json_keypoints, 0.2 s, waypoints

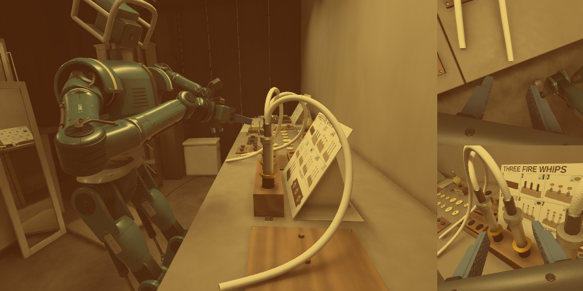R 475 -61 278, 68 66 -32, 69 -72 -2, 60. L 292 424 163, 29 -19 -94, -54 -84 1, 48. Base. Camera 562 -882 388, -20 95 -23, 98 19 -7
{"right": {"points": [393.1, -139.9, 316.4, 447.1, -32.0, 278.7, 502.0, -89.5, 276.8]}, "left": {"points": [257.4, 446.8, 276.0, 273.9, 395.1, 163.7, 310.5, 452.0, 163.3]}, "base": [0.0, 0.0, 0.000]}

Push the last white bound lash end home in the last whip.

{"right": {"points": [369.3, -161.4, 321.3, 422.2, -53.3, 282.7, 477.7, -110.4, 281.0]}, "left": {"points": [257.4, 446.6, 275.9, 273.8, 395.1, 163.5, 310.5, 451.9, 163.2]}}
